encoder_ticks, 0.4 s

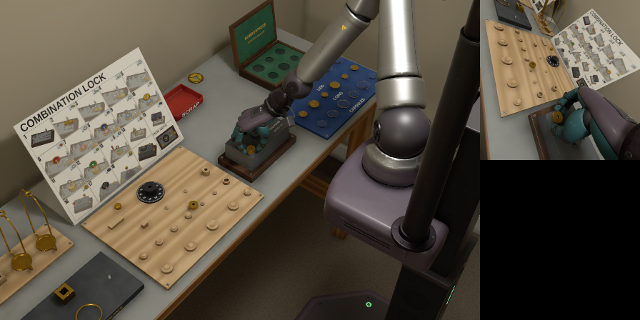R joints 52 53 40 122 148 5 146, 456 -13 85, 0 0 -100, 80 60 0, 25, tips 15 27 124, 24 66 125, 6 67 125, -10 43 56, -22 42 51. Torso joints 791. Base. Camera -231 985 1272, 41 -57 -71, -81 -59 0
2637,2651,2499,3441,3727,2108,3707,25,15,27,124,24,66,125,6,67,125,-10,43,56,-22,42,51,791,0,0,2048

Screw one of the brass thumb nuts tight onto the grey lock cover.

2797,2881,2747,3300,3597,1688,3395,26,15,27,124,24,67,125,6,68,125,-10,39,62,-21,40,58,791,0,0,2048
